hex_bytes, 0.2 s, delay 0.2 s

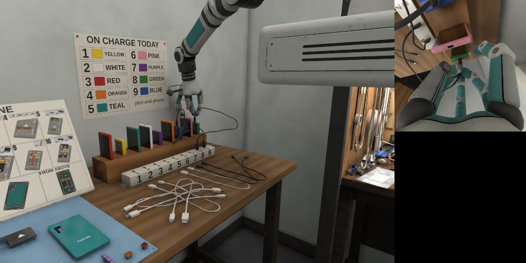R -15 188 1150, 13 98 15, 38 -19 91, 1, tips 0 -3 143, 48 -15 147, 5 8 142, -5 11 147, -9 1 146. Base. Camera 354, 0 23 97, 100 1 0

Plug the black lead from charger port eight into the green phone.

800800800800800800DD38007B480680080080082883A8197E58287FD7C67F17FA800800800
